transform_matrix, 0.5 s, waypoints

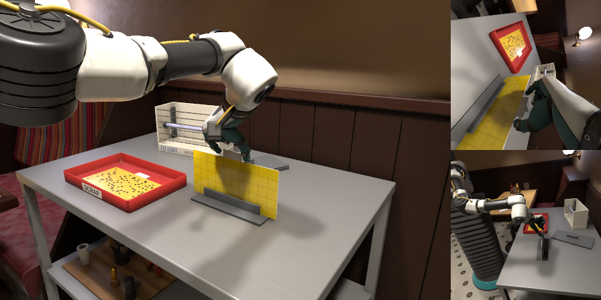R 453 -613 134, 47 -22 -86, 44 90 1, 42, tips 16 8 124, 15 85 126, 6 44 74, -10 40 66, -22 39 59. Base. Camera -201 -737 367, 93 19 -32, 20 -98 -2
matrix: -0.768 0.439 0.466 0.453 0.382 0.899 -0.216 -0.613 -0.514 0.013 -0.858 0.134; gripper: 0.042; thumb: 0.016 0.008 0.124; index: 0.015 0.085 0.126; middle: 0.006 0.044 0.074; ring: -0.010 0.040 0.066; little: -0.022 0.039 0.059
base: 0.000 0.000 0.000

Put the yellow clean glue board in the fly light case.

matrix: -0.768 0.439 0.466 0.452 0.382 0.898 -0.217 -0.614 -0.514 0.012 -0.858 0.135; gripper: 0.036; thumb: 0.015 0.012 0.124; index: 0.015 0.082 0.126; ring: -0.010 0.040 0.065; little: -0.021 0.039 0.059
